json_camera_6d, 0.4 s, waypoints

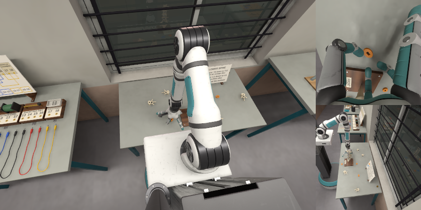R 109 101 1020, 1 48 88, 56 -73 40, 45, tips 0 -30 132, 111 -36 131, 18 25 133, -18 25 132, -113 -37 129. Base. Camera 981, 0 -48 -88
{"arm": {"position": [0.109, 0.101, 1.020], "rotation": [-0.830, -0.487, 0.272, 0.558, -0.729, 0.396], "gripper": 0.045, "thumb": [0.000, -0.030, 0.132], "index": [0.111, -0.036, 0.131], "middle": [0.018, 0.025, 0.133], "ring": [-0.018, 0.025, 0.132], "little": [-0.113, -0.037, 0.129]}, "base": [0.000, 0.000, 0.000]}

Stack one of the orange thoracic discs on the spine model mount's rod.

{"arm": {"position": [0.107, 0.119, 1.050], "rotation": [-0.825, -0.497, 0.270, 0.566, -0.723, 0.398], "gripper": 0.043, "thumb": [0.000, -0.031, 0.133], "index": [0.112, -0.036, 0.130], "middle": [0.016, 0.023, 0.132], "ring": [-0.016, 0.023, 0.132], "little": [-0.113, -0.037, 0.129]}, "base": [0.000, 0.000, 0.000]}
